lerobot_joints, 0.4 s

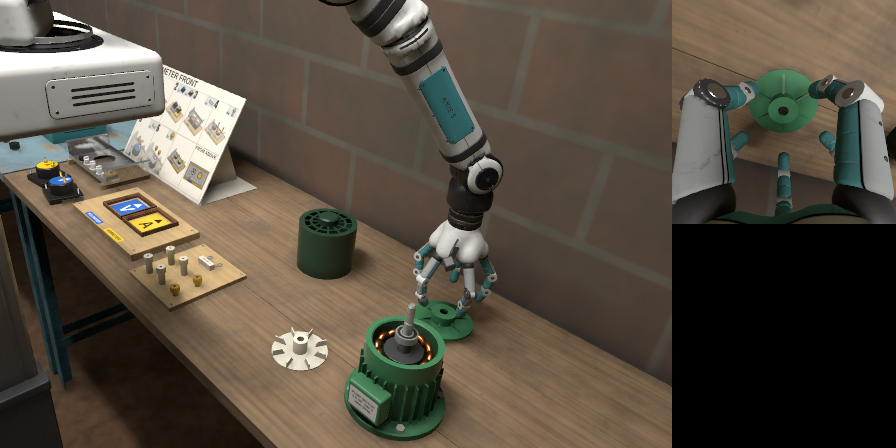R joints 30 82 60 0 37 -88, 611 -316 858, 0 0 -100, 53 85 0, 99, tips 0 -58 147, 55 -18 147, 34 46 147, -34 46 147, -55 -18 147. Torso joints 932. Base. Camera -165 -714 1437, 65 59 -48, 70 -71 9
{"j1.pos": 29.9, "j2.pos": 82.4, "j3.pos": 60.0, "j4.pos": 0.2, "j5.pos": 37.4, "j6.pos": -88.4, "grip.pos": 62, "thumb_x.pos": 0.0, "thumb_y.pos": -57.6, "thumb_z.pos": 146.7, "index_x.pos": 54.6, "index_y.pos": -17.9, "index_z.pos": 146.7, "middle_x.pos": 33.9, "middle_y.pos": 46.4, "middle_z.pos": 146.8, "ring_x.pos": -33.7, "ring_y.pos": 46.1, "ring_z.pos": 146.7, "little_x.pos": -54.7, "little_y.pos": -17.8, "little_z.pos": 146.7, "t1.pos": 932.0, "forward.pos": 0.0, "left.pos": 0.0, "turn_left.pos": 0.0}

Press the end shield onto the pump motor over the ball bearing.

{"j1.pos": 30.0, "j2.pos": 84.1, "j3.pos": 58.2, "j4.pos": 0.2, "j5.pos": 37.5, "j6.pos": -88.4, "grip.pos": 62, "thumb_x.pos": 0.0, "thumb_y.pos": -56.6, "thumb_z.pos": 146.7, "index_x.pos": 53.6, "index_y.pos": -17.9, "index_z.pos": 146.7, "middle_x.pos": 32.9, "middle_y.pos": 46.4, "middle_z.pos": 146.8, "ring_x.pos": -33.3, "ring_y.pos": 46.3, "ring_z.pos": 146.7, "little_x.pos": -53.7, "little_y.pos": -17.8, "little_z.pos": 146.7, "t1.pos": 931.9, "forward.pos": 0.0, "left.pos": 0.0, "turn_left.pos": 0.0}
